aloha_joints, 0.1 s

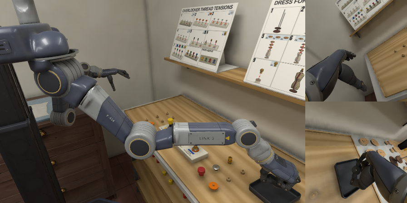R joints 34 49 -4 41 -3 -51 18, 622 -546 49, 7 4 -100, 71 -71 2, 14, tips 17 26 107, 18 66 109, 6 45 63, -10 43 56, -22 42 51. L joints 22 -7 30 127 52 -72 -43, 399 350 202, 50 0 -87, -87 0 -50, 96, tips 15 12 123, 21 -106 124, 4 -106 125, -13 -107 122, -28 -104 102. Torso joints 588. Base. Camera 93 -819 589, 36 84 -41, 90 -43 -8
[0.385, -0.121, 0.518, 2.222, 0.901, -1.259, -0.753, 1.00, 0.015, 0.012, 0.123, 0.021, -0.106, 0.124, 0.004, -0.106, 0.125, -0.013, -0.107, 0.122, -0.028, -0.104, 0.102, 0.593, 0.854, -0.077, 0.710, -0.052, -0.895, 0.308, 0.15, 0.017, 0.026, 0.107, 0.018, 0.066, 0.109, 0.006, 0.045, 0.063, -0.010, 0.043, 0.056, -0.022, 0.042, 0.051, 0.588, 0.000, 0.000, 0.000]

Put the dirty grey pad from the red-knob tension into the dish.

[0.385, -0.121, 0.518, 2.222, 0.901, -1.259, -0.753, 1.00, 0.015, 0.012, 0.123, 0.021, -0.106, 0.124, 0.004, -0.106, 0.125, -0.013, -0.107, 0.122, -0.028, -0.104, 0.102, 0.591, 0.855, -0.077, 0.694, -0.054, -0.881, 0.311, 0.00, 0.017, 0.033, 0.103, 0.019, 0.057, 0.105, 0.006, 0.045, 0.063, -0.010, 0.043, 0.056, -0.022, 0.042, 0.051, 0.587, 0.000, 0.000, 0.000]
